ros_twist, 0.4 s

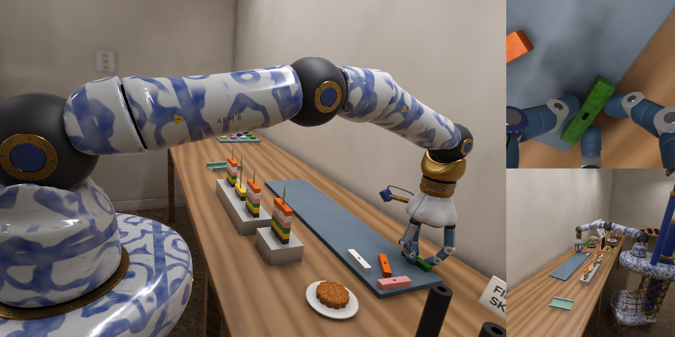R 712 14 30, 2 0 -100, 100 3 2, 23, tips 0 -19 147, 18 10 147, -17 10 147. Base. Camera 167 -382 383, 34 89 -31, 94 -33 7

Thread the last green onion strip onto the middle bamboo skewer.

twist: {linear: {x: -0.009, y: 0.011, z: 0.052}, angular: {x: 0.00, y: 0.00, z: 0.00}}
gripper: {position: 0.005}
thumb: {thumb_x: 0.000, thumb_y: 0.009, thumb_z: -0.005}
index: {index_x: -0.008, index_y: -0.004, index_z: -0.003}
middle: {middle_x: 0.007, middle_y: -0.006, middle_z: -0.005}
cmd_vel: {linear: {x: 0.000, y: 0.000}, angular: {z: 0.000}}
